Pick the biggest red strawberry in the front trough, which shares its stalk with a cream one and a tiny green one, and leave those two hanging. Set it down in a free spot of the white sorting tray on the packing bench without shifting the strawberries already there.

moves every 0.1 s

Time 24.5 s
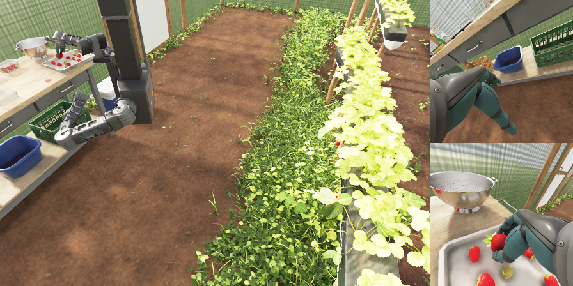C543 R181730747464593491476500597039t515518625i524571626m506572626r490542559e293701708 L258778596499600500599501511096t515512623i521394624m504394625r487393622e297741507

R498504503
R498505503
R498505503
R498504503
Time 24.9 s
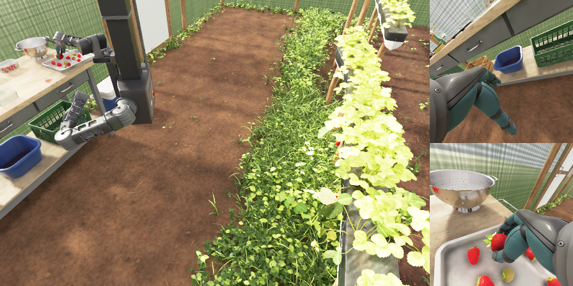C543 R180732749464593491476500597039t515518625i524571626m506572626r490542559e292702706 L258778596499600500599501511096t515512623i521394624m504394625r487393622e297741507

R498504503
R498504503
R499504503
R500505501
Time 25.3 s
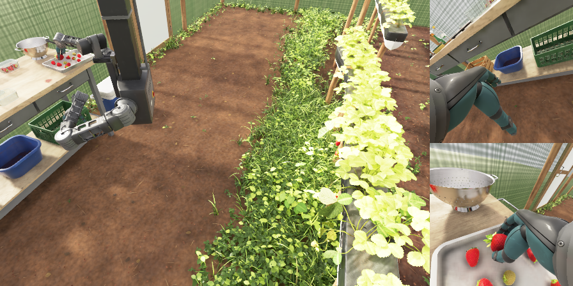C543 R179734750464593491476500597039t515518625i524571626m506572626r490542559e290702705 L258778596499600500599501511096t515512623i521394624m504394625r487393622e297741507

R500505500
R500505501e501497500
R500505500
hold
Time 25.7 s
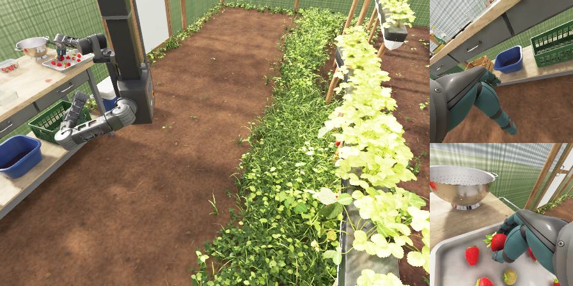C543 R179736750464593491476500597039t515518625i524571626m506572626r490542559e291702705 L258778596499600500599501511096t515512623i521394624m504394625r487393622e297740507

R500502500
R500502501
R500503500
R500502500
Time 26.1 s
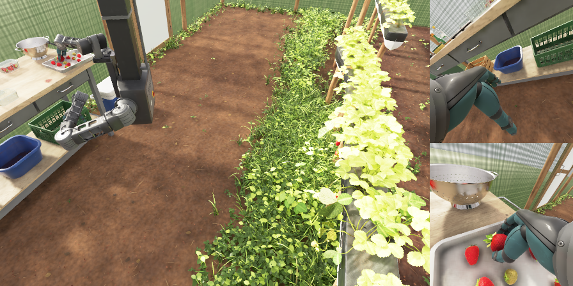C543 R179737750464593491476500597039t515518625i524571626m506572626r490542559e291702706 L258778596499600500599501511096t515512623i521394624m504394625r487393622e297741507

R500502500
R500502500
R500502500
R500502500
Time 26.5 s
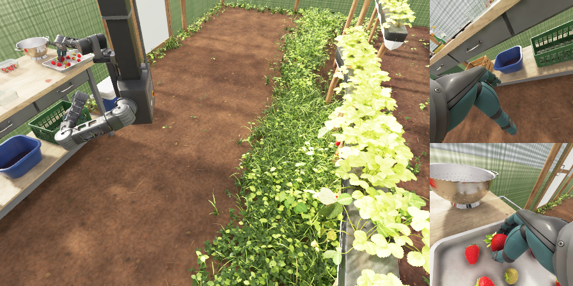C543 R179738750464593491476500597039t515518625i524571626m506572626r490542559e291702706 L258778596499600500599501511096t515512623i521394624m504394625r487393622e297741507

R500503500
hold
R500500500
hold
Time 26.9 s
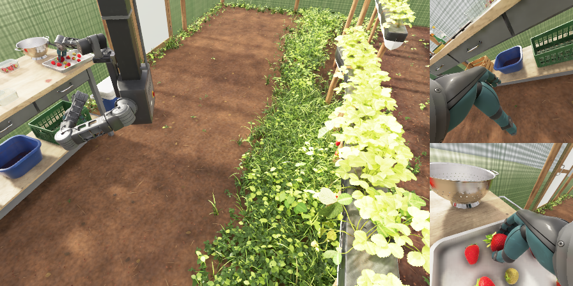C543 R179738750464593491476500597039t515518624i524571626m506572626r490542559e291702706 L258778596499600500599501511096t515512623i521394624m504394625r487393622e297740507

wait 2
R500500500
hold
Rt501507499m500497499
Rt500503500i500499500m500498500
Rt500499500i500501500m500501500
Rt500497500i500503500m500503500
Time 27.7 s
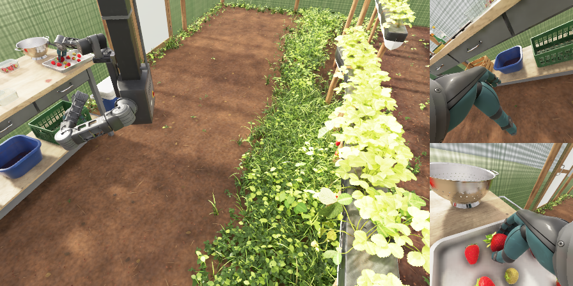C543 R179738750464593491476500597041t516516625i524572626m506573626r490542559e291702706 L258778596499600500599501511096t515512623i521394624m504394625r487393622e297741507

Rt500496500i500505500m500505500
Rt500494500i500509500m500507500r500499502
Rt500498500i500506500r500499504
Rr500499505
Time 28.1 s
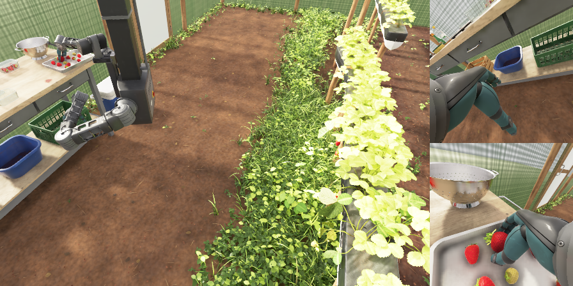C543 R179738750464593491476500597053t515512625i524580626m506580626r490541562e291702706 L258778596499600500599501511096t515512623i521394624m504394625r487393622e297741507

Rt500502500r500499504
R500495500
R500487500
R500477500r500500501
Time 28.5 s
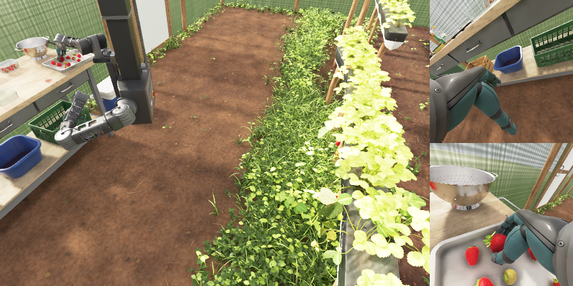C543 R179734750464593491476500597052t516514625i524580626m506581626r490540565e291702705 L258778596499600500599501511096t515512623i521394624m504394625r487393622e297741507

R501471500
R506468501499500502500
R514468502499500504500
R523470505499500506500
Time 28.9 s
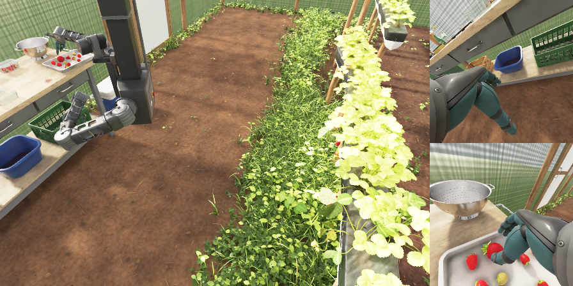C543 R182722750461592490476500597052t516514625i524580626m506581626r490540566e294696707 L258778595499600500599501511096t515512623i521394624m504394625r487393622e297740507

R529474506498500508500
R530478504497500509500
R526482502498500507500
R518488501499499505500
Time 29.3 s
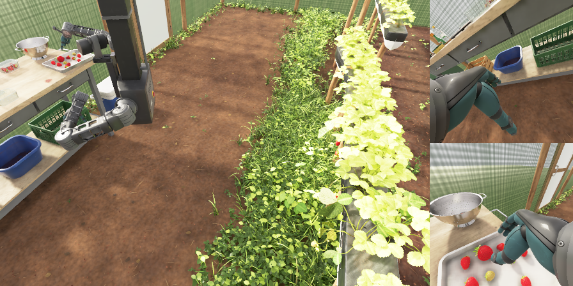C543 R195711752450586488476500597052t516514625i524580626m506581626r490540566e312691723 L258778596499600500599501511096t515512623i521394624m504394625r487393622e297741507

R508494500
hold
hold
hold
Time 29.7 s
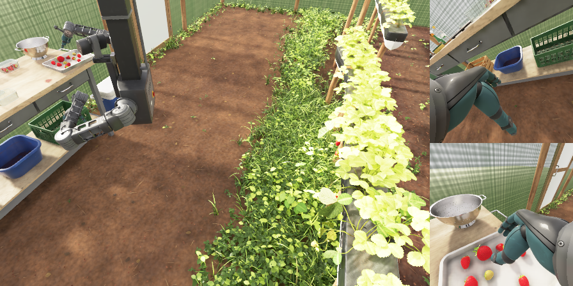C543 R195711752449585488476500597052t516514625i524580626m506581626r490540566e315692725 L258778596499600500599501511096t515512623i521394624m504394625r487393622e297741507

hold
hold
hold
hold
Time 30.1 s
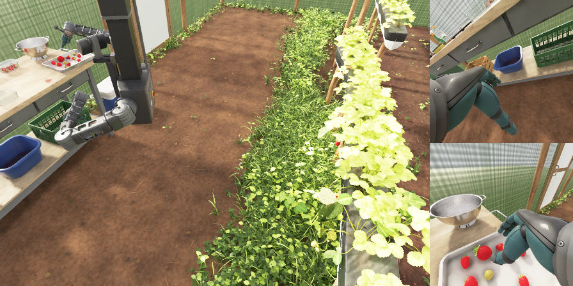C543 R196711752449585488476500597052t516514625i524580626m506581626r490540566e315692725 L258778596499600500599501511096t515512623i521394624m504394625r487393622e297741507

hold
hold
hold
hold
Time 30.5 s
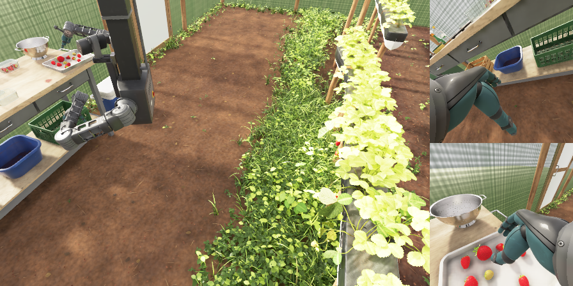C543 R196711752449585488476500597052t516514625i524580626m506581626r490540566e315692725 L258778596499600500599501511096t515512623i521394624m504394625r487393622e297740507

done
